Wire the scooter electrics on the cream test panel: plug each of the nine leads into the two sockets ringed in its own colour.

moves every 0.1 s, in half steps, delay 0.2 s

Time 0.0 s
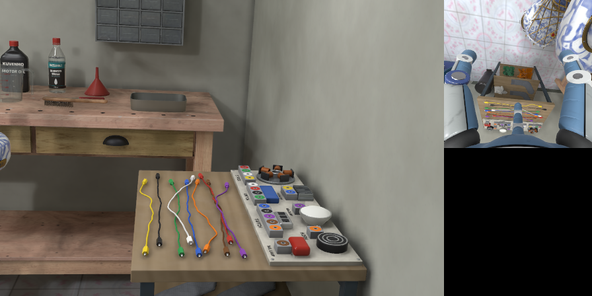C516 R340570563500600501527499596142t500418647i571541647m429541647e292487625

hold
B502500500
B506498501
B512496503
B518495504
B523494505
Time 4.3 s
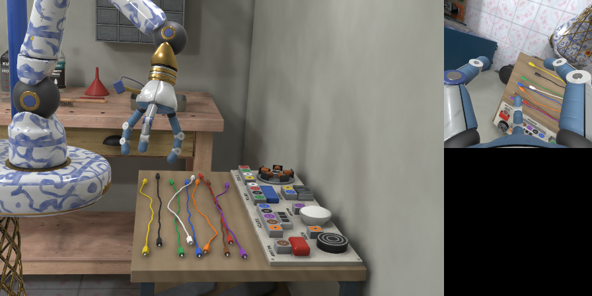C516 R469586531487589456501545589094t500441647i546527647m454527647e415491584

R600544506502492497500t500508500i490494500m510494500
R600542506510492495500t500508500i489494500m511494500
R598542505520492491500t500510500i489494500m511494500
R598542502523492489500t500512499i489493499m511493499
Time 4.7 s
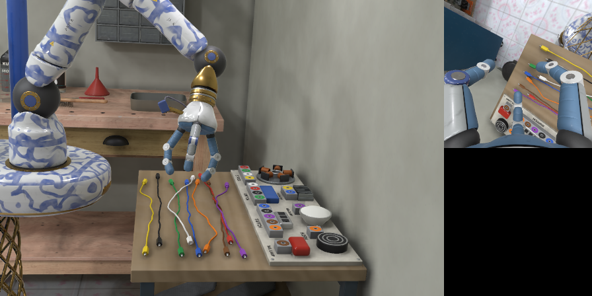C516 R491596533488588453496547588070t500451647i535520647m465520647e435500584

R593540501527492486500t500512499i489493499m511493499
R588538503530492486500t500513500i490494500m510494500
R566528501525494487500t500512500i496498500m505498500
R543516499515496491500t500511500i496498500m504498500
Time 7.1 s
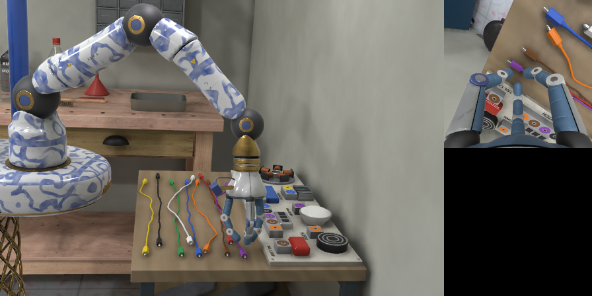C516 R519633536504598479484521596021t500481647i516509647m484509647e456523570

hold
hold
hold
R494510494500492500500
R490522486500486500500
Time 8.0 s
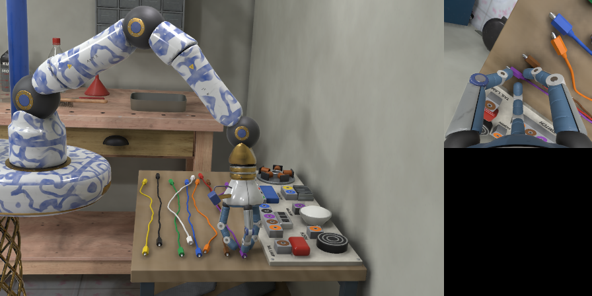C516 R518637534506598480478521595021t500482646i516509647m484509647e456524568

R502510489t500498501
R502510489t500499502i498499500m503498500
R501512491496500500500t500501502i496497500m505497500
R503514492489500498500
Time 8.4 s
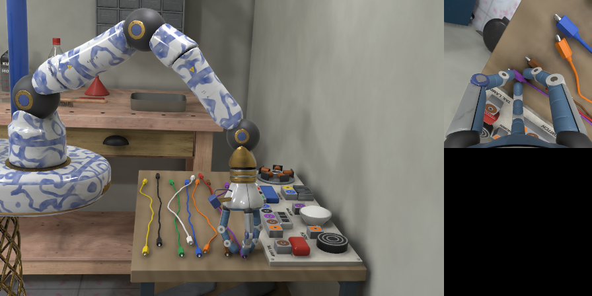C516 R518637532506598479478522595019t500486644i516509647m484509647e457525567

R500514496487500499500t500500503i495497500m501500500
R501514494488500500500t500500503i499500500
R501508494491500499500t500500503
R501500494494500499500t500500503
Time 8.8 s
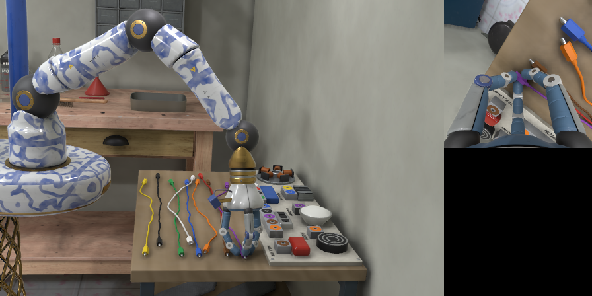C516 R519638531508596472478529593010t500491644i513507647m486508647e458525572

R500484496t500500503
R501472498t500501502
R500476500t500503498i493496497m507496497
Rt500506496i489494495m511493495
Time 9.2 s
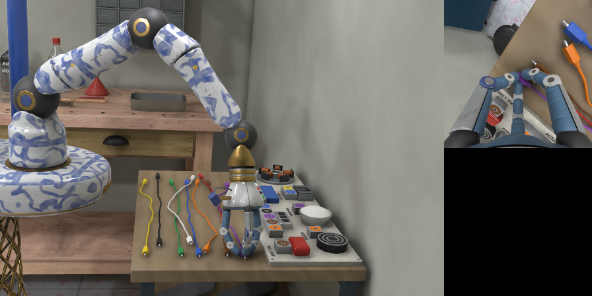C516 R519635530508594468478533592009t500493647i513508647m486508647e457523573

R500498500t500501500i496498500m504497500
Ri498499501m502499501
R499500502t500492501i503501501m498501501
R500498512506498501500t500487500i507504500m493504500
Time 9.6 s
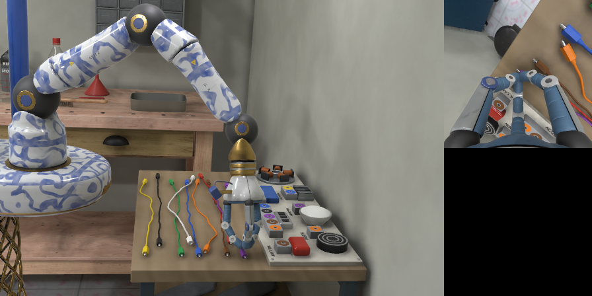C516 R519633530508594468478533592002t500495646i509506647m491505647e456522573

R499496521512496503500t500487500
R500496523516498505500i506503500
R500496523514498504500
R500498514511498502500
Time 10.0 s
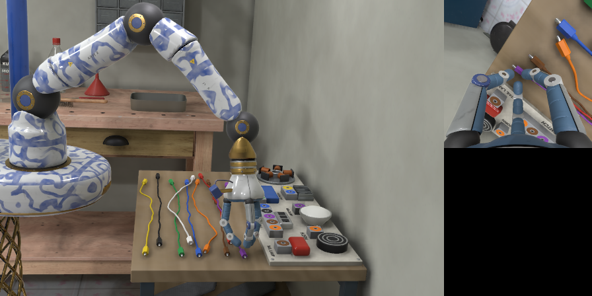C516 R519633534507597475476526594020t500482647i515509647m485509646e455522570

R500500504504498500500
R500500500
hold
hold
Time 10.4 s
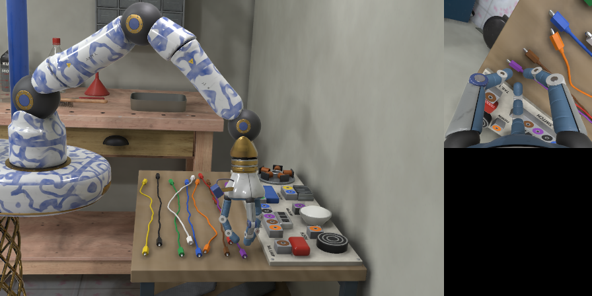C516 R519632536506598480475521594022t500481647i517509647m484509647e455521569

hold
R495512492
R491522485
R495526485
R500522493
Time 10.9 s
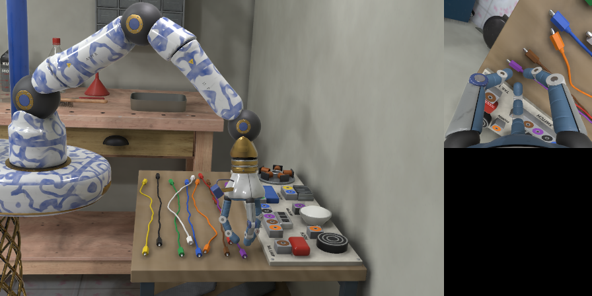C516 R518634535506598480475521594022t500481647i517509647m484509647e455522568

R501514494
R503506492
R504508490
R502508489t500500501i497499500m502499500
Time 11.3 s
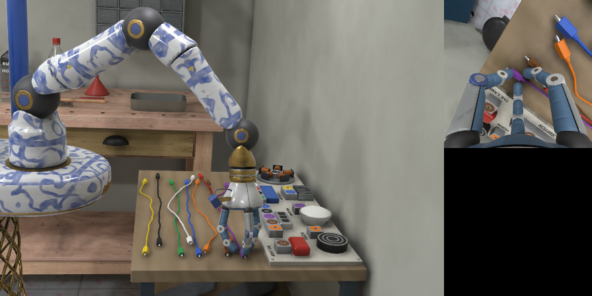C516 R518637533506598479475522594021t500482646i517509647m484509647e456524566

R502510489496500500500t500502501i495498500m504497500
R501512494489500498500t500497501m504497500
R502512497488498497500i496497500m504497500
R503510495488498497500i496497500m500501500
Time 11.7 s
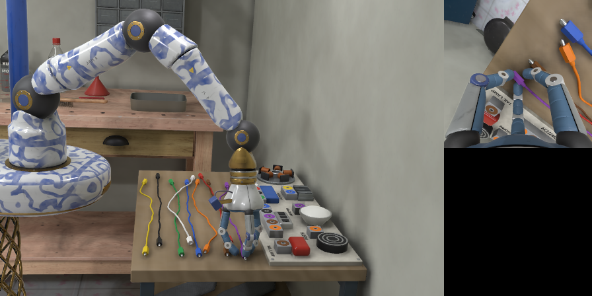C516 R519638531507597477475524594015t500486645i513508647m486508647e457525568

R500504493489500498500t500504499i496498498m504498498
R501494494t500509497i494498497m506497497
R500478496t500509496i494498496m508496496
R499466497498500499500t500507497i492496495m509494495
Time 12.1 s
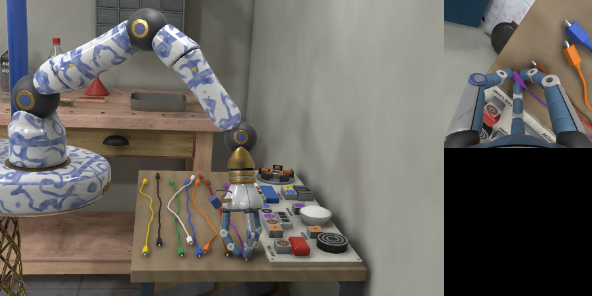C516 R519638530509595470475532591013t500483646i511505646m487506646e457525572

R500474500i490495495m510494495
Rt500505498i489495494m511494494
R500498500t500506498i489495494m512494494
Rt500507497i488494493m513494493
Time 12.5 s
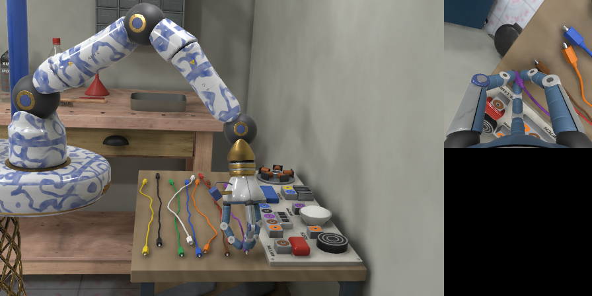C516 R519633529510595469475533591009t500487644i511505645m488505646e456522572

Rt500508496i487494492m514493492
Rt500509495i486493491m515493491
R500498500503502499500t500510495i485493491m516492491
R501492503507506497500t500510495i484493491m517492490
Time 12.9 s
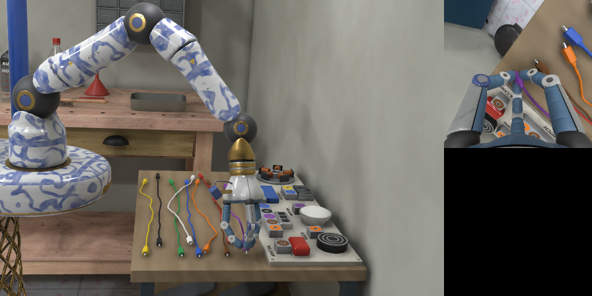C516 R519633530509595469475533591008t500487644i510505645m489505645e456522572

R502484504511510493500t500511494i483492490m518491489
R503478507518516490500i482492489m518491488
R501474506523520489500t500512494i481491488m519490488
R503470507526524485500t500513493i480491487m520490487
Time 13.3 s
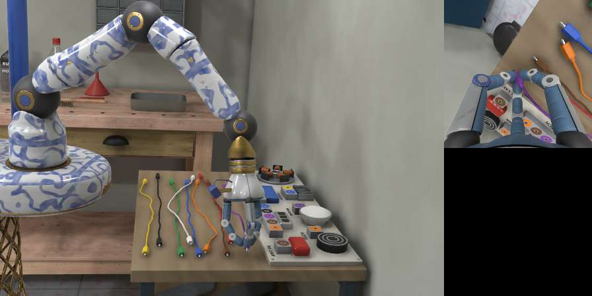C516 R519630530511596474482528594008t500488644i510505645m489505645e453519569

R503470511526524485500t500514492i479490486m521489486
R505472515527524486500i478489485m522489485
R507478519528524489500t500515491i478489484m523488484e481490477
R511484523528526489500i477489484m524488483
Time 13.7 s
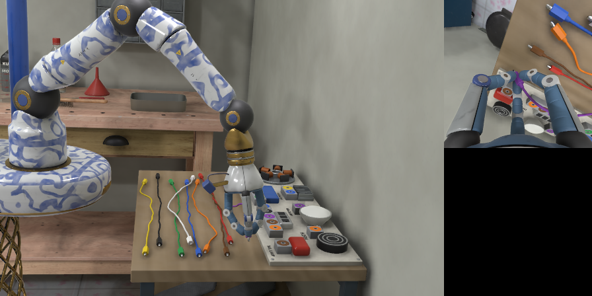C516 R520624533518598489500511599007t500488644i510505645m489505645e447515562

R513488529527526491500t500516491i476488483
R512490531527526491500
R512490531526526492500
R510490532525528494500
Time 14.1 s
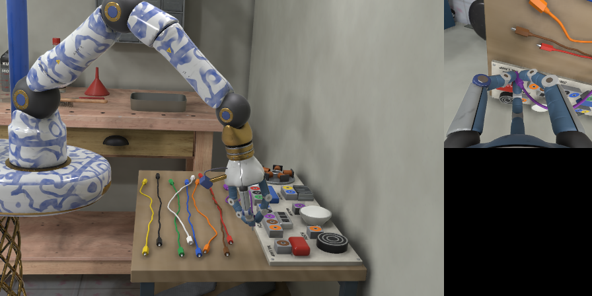C516 R523621539525597505520490597007t500489644i510505645m489505645e445514558

R512490533525530494500
R514488535523530493500
R515488537522530495500
R515488540521532497500
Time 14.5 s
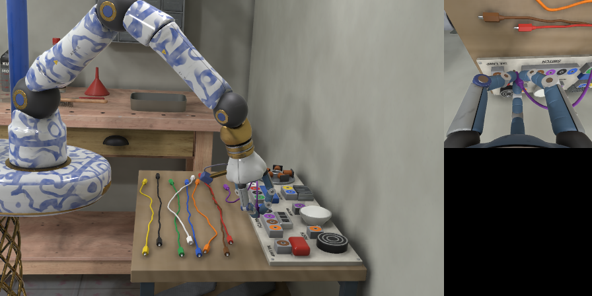C516 R526619547532593516539471587007t500489644i510505645m489505645e443513557

R513488539519532495500
R513488539517532496500
R516490543515534498500
R516494546515534498500
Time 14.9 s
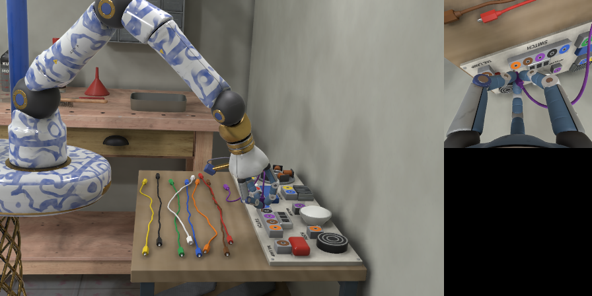C516 R529616555540589521557458570007t500489644i510505645m489505645e442511559

R515498544514536497500
R516500543511536497500
R516506543509536496500
R513514536509534496500
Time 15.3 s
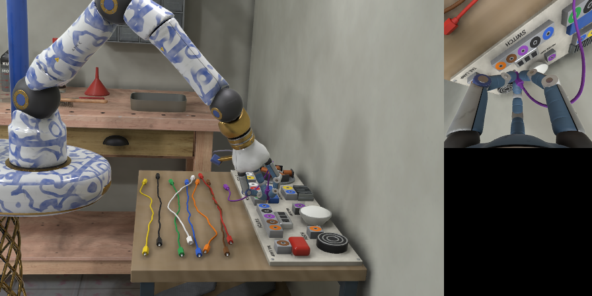C516 R533615565547586519573450548007t500489644i510505645m489505645e443509565

R509526527507528497500
R506538518504520498500t500516490i476489483m525488482
R502538508503512499500
R499528502
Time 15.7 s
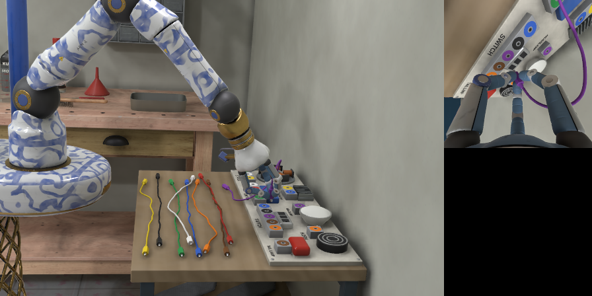C516 R536619572552584513580446527007t500489644i510505645m489505645e446511569

R500516500
hold
hold
hold
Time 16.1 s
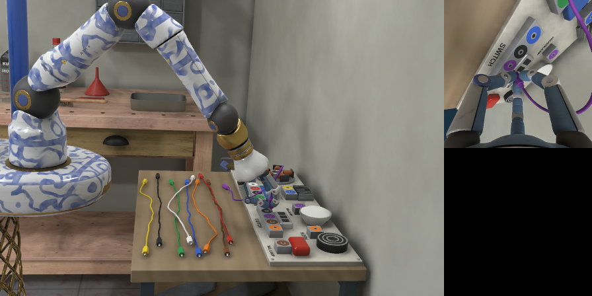C516 R536625572553584512581446523007t500489644i510505645m489505645e447513567

hold
hold
R496508502498500511500
R495514504496500521500
R501512503497500517500
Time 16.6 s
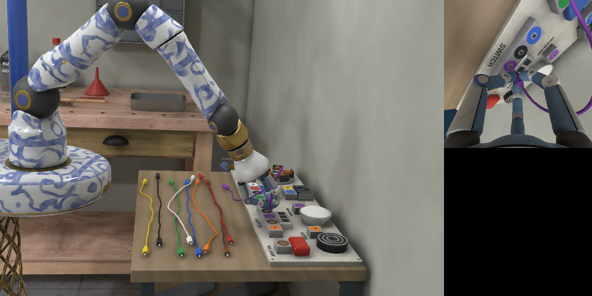C516 R535625572550586512583449523007t500489644i510505645m489505645e448514570

R504508498
R503508495
R500508500
R499510502
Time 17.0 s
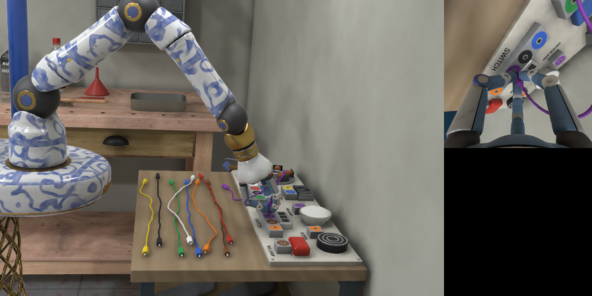C516 R536628572544589511586455524007t500489643i510505645m489505645e452516576

R500512500
R500510500
hold
Rt500514491i476489483m525488482
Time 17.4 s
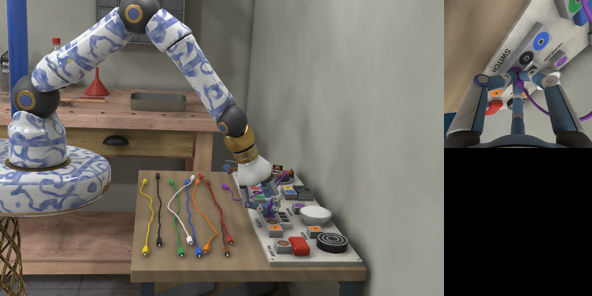C516 R536629572544589510586455524006t500490643i509506645m489505645e452516576

hold
Rt500518489i472486478m529486478
R500512500t500522486i467483472m534483471
R502518501t500522485i467483471m534483470
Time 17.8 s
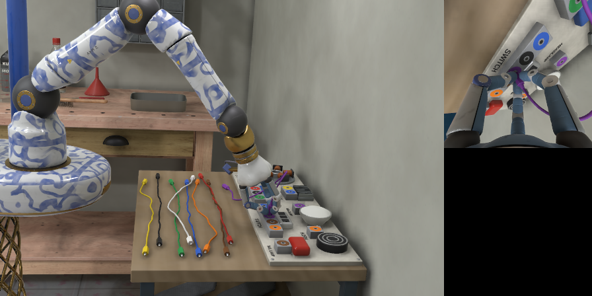C516 R536629573544589510586455524006t500490643i509506645m489506645e452516576

R502520501i466483470m535482469
R501518503
R500518500
R500518500
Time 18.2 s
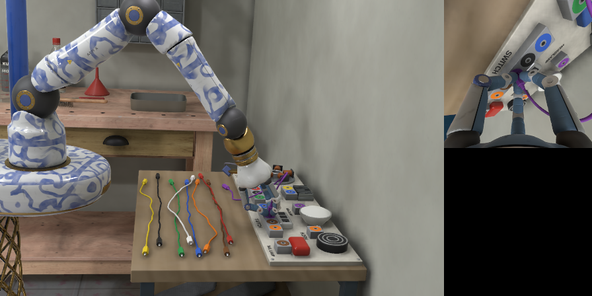C516 R536630573544589510586455524005t500491642i509507645m490506645e453517575

hold
R502516501i468479470m533480470
hold
hold
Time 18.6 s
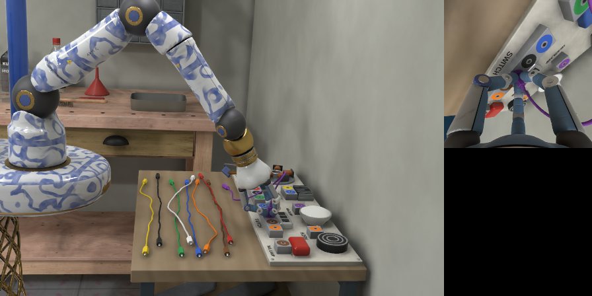C516 R535631573544589510586455524005t500492641i509507645m490507645e453517575

R502510501
R500504500t500515491i474483479m527484479
R500504500t500505497i490494494m510494494
R500504500t500500499i500501500m500501500
Rt500499500i500501500m499501500
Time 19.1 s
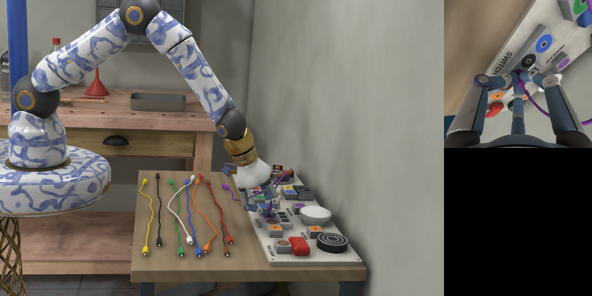C516 R535630573544589510586455524006t500491642i509507645m490507645e452517575

Ri501500500
Rt500499500
Rt500498500i501500499m499500499
R500494500t500497500m499501499
R496486500t500497500i501501499
R484472495t500488503i509505501m491504501
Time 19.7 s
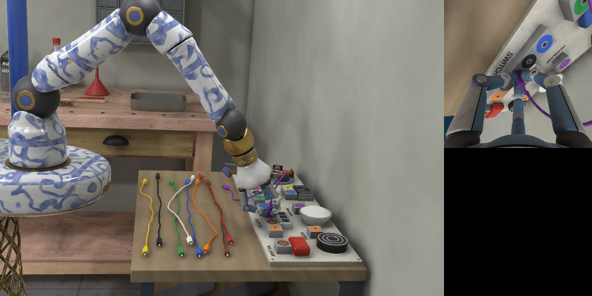C516 R535631572544589510586455524011t500490641i512508645m488508645e452517575

R470458491t500485504i512506501m488506501
R456446487t500488504i511505501m489505501e454454507
R450438486t500493503m494503501
R454436495502504504500
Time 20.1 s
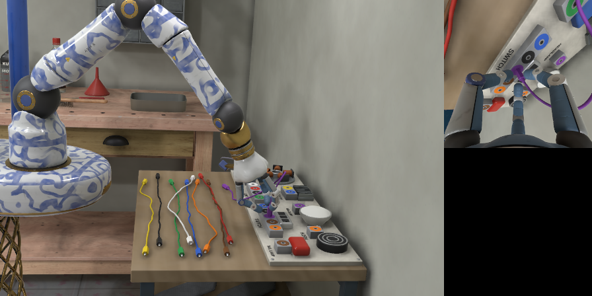C516 R531624571544589510586455524032t500476644i520513646m479513646e445509576

R462440505506508506500t500498501
R475456522510516511500
R484474537514522516500t500499500
R491484549516524519500
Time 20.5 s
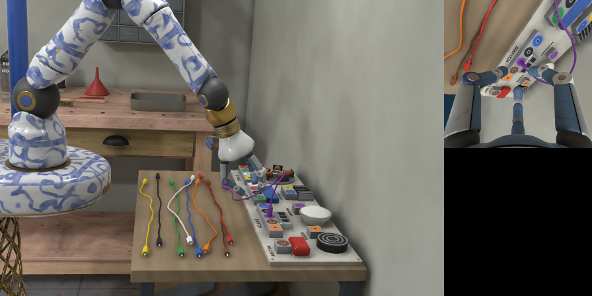C516 R521611571542590511588457519041t500472647i525515646m475515647e436501580

R492490551518526521500t500503500i499499500m502499500
R493492552518528521500t500505500i494496500m507496500
R492492554515528521500t500505500i492495500m504497500
R494494555515528521500t500505500i496498500m504497500
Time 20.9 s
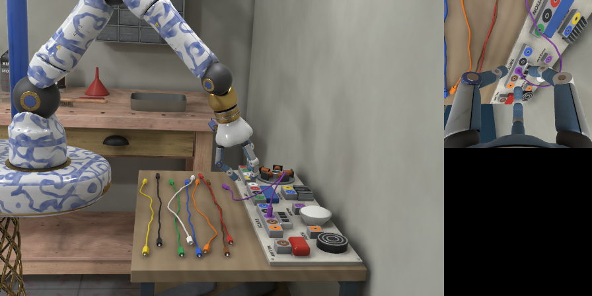C516 R519608582531594516595469496040t500473647i524514646m476514647e436501588

R494498555515528521500t500505500i496498500m504497500
R491508556512528522500t500504498i496497498m506497498
R493516557511528521500t500514494i483490491m518490491
R493522557510530522500t500502499i498499499m503499499
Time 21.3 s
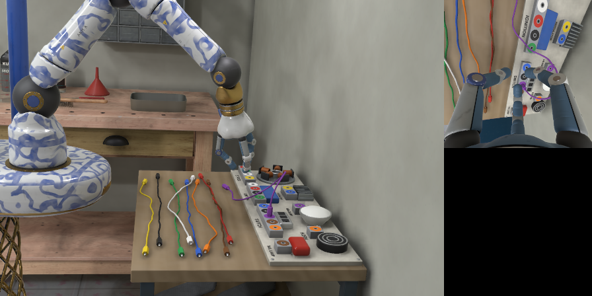C516 R517607594520596521595486473026t500479647i518511646m481510647e438503594

R491526556508532521500t500509497i490494495m511494495
R492526559506532520500t500494504i508504505m492505505
R492526559503530521500t500495503
R492528559502530520500
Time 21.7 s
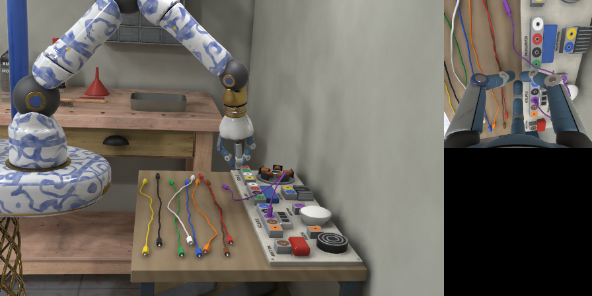C516 R515612606509597523587504452005t500488643i509505642m492505642e442508601

R491530560500532519500
R489530559498534518500
R491530560498534518500
R492530559497534517500
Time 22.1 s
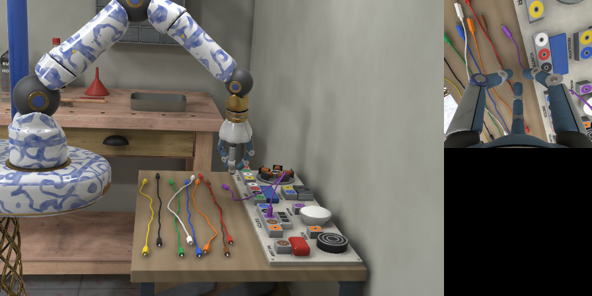C516 R512618619499597523572516432021t500481647i516509646m484510647e446513609

R491532556496534514500
R492540547495530511500
R493544534495526508500
R497536520497516505500
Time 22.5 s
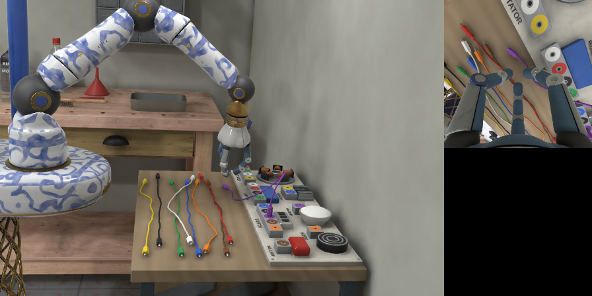C516 R510625632493598521550522416022t500481647i516509646m484510647e448520618

R499524509499508502500e507518516
R499512502
R500502500500500500500
hold
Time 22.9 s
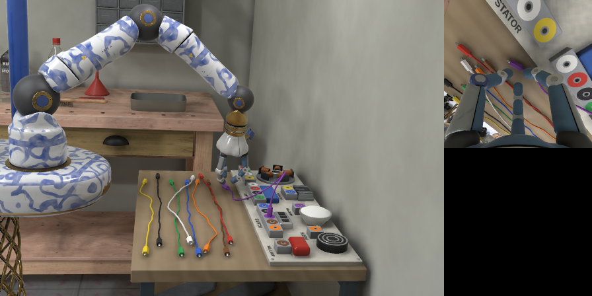C516 R510632636491598519540521411022t500481647i516509646m484510647e449524621

R500500500
hold
hold
hold
R500502504507496504500
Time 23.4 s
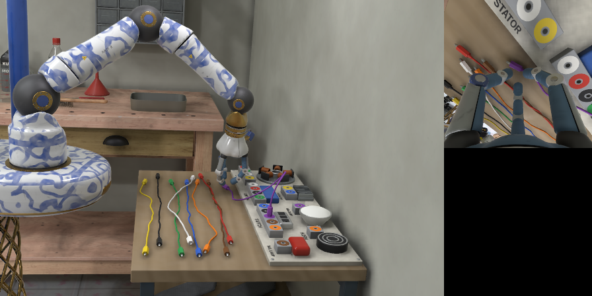C516 R510632636491598519540521411022t500481647i516509646m484510647e449524621

R499504509514492508500
R500508514520488510500
R501510517523486512500
R500514514521490511500
